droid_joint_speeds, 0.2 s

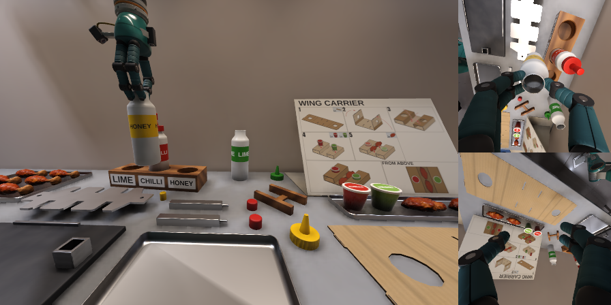R joints 94 86 -51 103 -65 81 69, 492 -237 249, 18 41 -89, -91 41 1, 82, tips 0 -50 145, 12 49 147, -12 49 147. L joints 110 113 -71 112 -67 103 67, 354 437 254, 1 1 -100, 76 65 1, 26, tips 0 22 145, 12 -22 147, -12 -21 146. Torso joints 444. Base. Head 37 11. Camera 179 55 189, 79 59 -19, 60 -80 0

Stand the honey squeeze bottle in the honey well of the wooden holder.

[0.00, 0.00, 0.00, 0.00, 0.00, 0.00, 0.00, 0.34, 0.000, 0.000, 0.000, 0.000, 0.000, 0.000, 0.000, 0.000, 0.000, -0.09, -0.63, 0.05, -0.44, -0.17, -0.04, 1.01, 0.91, 0.000, 0.000, 0.000, 0.000, 0.000, 0.000, 0.000, 0.000, 0.000, 0.000, 0.000, 0.000, 0.00, 0.00, 0.00]
